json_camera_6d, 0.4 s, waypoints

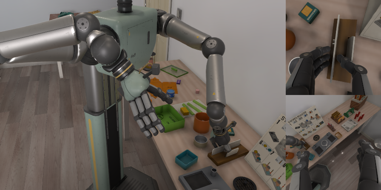R 52 53 717, 64 74 21, -34 52 -79, 126, tips 0 -75 145, 23 74 147, 0 74 147, -23 74 147. L 393 256 1258, 30 62 73, 48 56 -68, 17, tips 0 18 145, 23 -17 146, 0 -17 146, -23 -17 146. Base. Camera 903, 1 -86 -51
{"right": {"position": [0.052, 0.053, 0.717], "rotation": [0.688, -0.436, -0.580, -0.337, 0.516, -0.788], "gripper": 0.126, "thumb": [0.000, -0.075, 0.145], "index": [0.023, 0.074, 0.147], "middle": [0.000, 0.074, 0.147], "ring": [-0.023, 0.074, 0.147]}, "left": {"position": [0.393, 0.256, 1.258], "rotation": [0.826, -0.550, 0.127, 0.477, 0.560, -0.677], "gripper": 0.017, "thumb": [0.000, 0.018, 0.145], "index": [0.023, -0.017, 0.146], "middle": [0.000, -0.017, 0.146], "ring": [-0.023, -0.017, 0.146]}, "base": [0.000, 0.000, 0.000]}

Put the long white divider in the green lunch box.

{"right": {"position": [0.052, 0.053, 0.718], "rotation": [0.688, -0.437, -0.580, -0.337, 0.515, -0.788], "gripper": 0.126, "thumb": [0.000, -0.075, 0.145], "index": [0.023, 0.074, 0.147], "middle": [0.000, 0.074, 0.147], "ring": [-0.023, 0.074, 0.147]}, "left": {"position": [0.393, 0.256, 1.259], "rotation": [0.826, -0.550, 0.127, 0.478, 0.562, -0.675], "gripper": 0.007, "thumb": [0.000, 0.013, 0.145], "index": [0.023, -0.011, 0.147], "middle": [0.000, -0.011, 0.147], "ring": [-0.023, -0.011, 0.147]}, "base": [0.000, 0.000, 0.000]}
